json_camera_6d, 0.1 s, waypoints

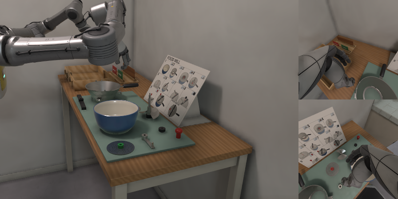R -141 -179 1267, -14 57 81, 70 63 -32, 52, tips 13 19 134, 26 88 135, 6 86 135, -11 43 70. L -310 -305 1612, 30 95 9, -21 16 -96, 51, tips 14 -20 134, 26 -87 135, 6 -86 135, -11 -43 70. Base. Camera 560, 4 -94 -34
{"right": {"position": [-0.141, -0.179, 1.267], "rotation": [0.698, -0.526, 0.486, 0.703, 0.633, -0.324], "gripper": 0.052, "thumb": [0.013, 0.019, 0.134], "index": [0.026, 0.088, 0.135], "middle": [0.006, 0.086, 0.135], "ring": [-0.011, 0.043, 0.070]}, "left": {"position": [-0.310, -0.305, 1.612], "rotation": [0.928, -0.274, -0.252, -0.214, 0.162, -0.963], "gripper": 0.051, "thumb": [0.014, -0.020, 0.134], "index": [0.026, -0.087, 0.135], "middle": [0.006, -0.086, 0.135], "ring": [-0.011, -0.043, 0.070]}, "base": [0.000, 0.000, 0.000]}

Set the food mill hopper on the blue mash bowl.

{"right": {"position": [-0.153, -0.140, 1.360], "rotation": [0.725, -0.370, 0.581, 0.633, 0.689, -0.353], "gripper": 0.059, "thumb": [0.012, 0.014, 0.134], "index": [0.026, 0.090, 0.135], "middle": [0.006, 0.088, 0.135], "ring": [-0.011, 0.043, 0.072]}, "left": {"position": [-0.294, -0.246, 1.648], "rotation": [0.987, -0.140, -0.075, -0.081, -0.039, -0.996], "gripper": 0.060, "thumb": [0.013, -0.013, 0.134], "index": [0.026, -0.088, 0.135], "middle": [0.006, -0.088, 0.135], "ring": [-0.011, -0.043, 0.072]}, "base": [0.000, 0.000, 0.000]}
